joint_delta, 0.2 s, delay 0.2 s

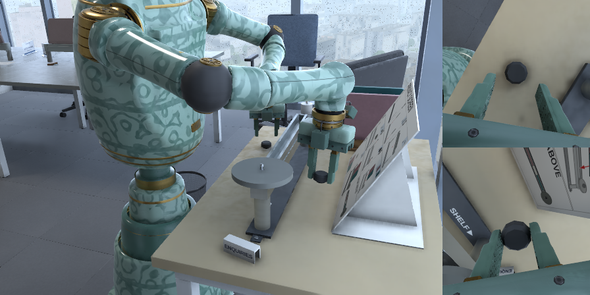R joints 84 26 -89 81 -133 105 -54, 524 -141 131, -5 -4 -100, 97 -23 -4, 35. L joints 65 55 -97 131 96 -118 50, 280 267 63, -9 29 -95, 95 31 0, 53. Torso joints 329. Base. Camera 644 -1009 559, -35 85 -38, 93 37 -4

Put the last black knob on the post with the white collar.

R597568477593555539236465 L502501500502502498502500 T499 B500500500
